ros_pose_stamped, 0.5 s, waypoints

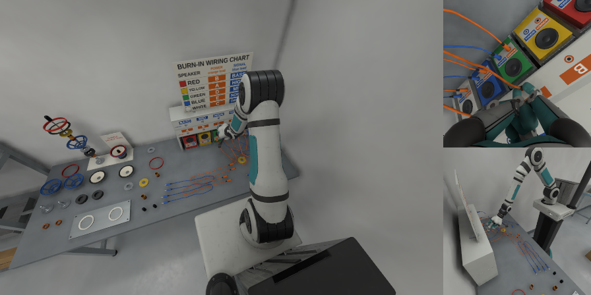R 678 -67 169, 70 8 -71, 71 -11 69, 34, tips 0 38 64, -16 13 80, 11 15 146, -11 15 147, 13 2 77. Base. Camera 13 162 918, 57 -20 -80, -33 -94 0
pose: {position: {x: 0.6777, y: -0.0672, z: 0.1691}, orientation: {x: 0.681, y: 0.626, z: 0.306, w: 0.226}}
gripper: {position: 0.0338}
thumb: {thumb_x: 0.0000, thumb_y: 0.0376, thumb_z: 0.0639}
index: {index_x: -0.0162, index_y: 0.0127, index_z: 0.0796}
middle: {middle_x: 0.0113, middle_y: 0.0147, middle_z: 0.1464}
ring: {ring_x: -0.0111, ring_y: 0.0150, ring_z: 0.1468}
little: {little_x: 0.0131, little_y: 0.0019, little_z: 0.0772}
base: {forward: 0.0000, left: 0.0000, turn_left: 0.000}

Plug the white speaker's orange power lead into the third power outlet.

pose: {position: {x: 0.6850, y: -0.0668, z: 0.1689}, orientation: {x: 0.679, y: 0.628, z: 0.308, w: 0.225}}
gripper: {position: 0.0317}
thumb: {thumb_x: 0.0000, thumb_y: 0.0337, thumb_z: 0.0899}
index: {index_x: 0.0059, index_y: -0.0021, index_z: 0.0236}
middle: {middle_x: 0.0099, middle_y: 0.0147, middle_z: 0.1468}
ring: {ring_x: -0.0097, ring_y: 0.0171, ring_z: 0.1463}
little: {little_x: -0.0047, little_y: 0.0048, little_z: 0.0195}
base: {forward: 0.0006, left: 0.0004, turn_left: 0.000}
